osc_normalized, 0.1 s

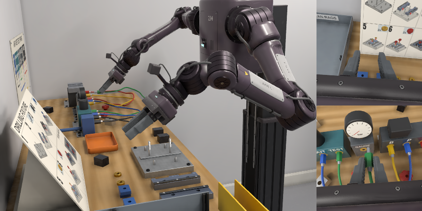R 491 -454 977, 72 -4 -70, -6 -100 0, 15. L 521 419 1059, 82 0 -58, 0 -100 0, 34. Base. Camera 668 1273 1358, -24 -93 -26, -96 26 -4

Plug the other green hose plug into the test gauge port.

[0.033, 0.032, -0.112, -0.001, -0.001, 0.011, 1.00, -0.002, 0.000, 0.001, 0.000, 0.000, 0.000, 0.37, 0.000, 0.000, 0.000]
